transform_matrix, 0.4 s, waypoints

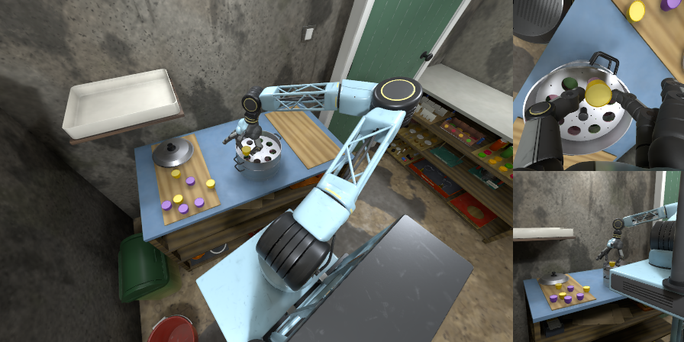R 581 -230 194, 8 12 -99, 92 38 12, 42, tips 0 -35 176, 30 111 168, 0 31 178, -30 111 167. Camera -1 157 926, 48 -37 -80, -61 -79 0
matrix: -0.395 0.915 0.081 0.581 0.915 0.384 0.124 -0.230 0.082 0.123 -0.989 0.194; gripper: 0.042; thumb: 0.000 -0.035 0.176; index: 0.030 0.111 0.168; middle: 0.000 0.031 0.178; ring: -0.030 0.111 0.167

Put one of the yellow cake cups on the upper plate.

matrix: -0.399 0.913 0.082 0.582 0.914 0.388 0.120 -0.233 0.078 0.123 -0.989 0.177; gripper: 0.028; thumb: 0.000 -0.031 0.175; middle: 0.000 0.026 0.177
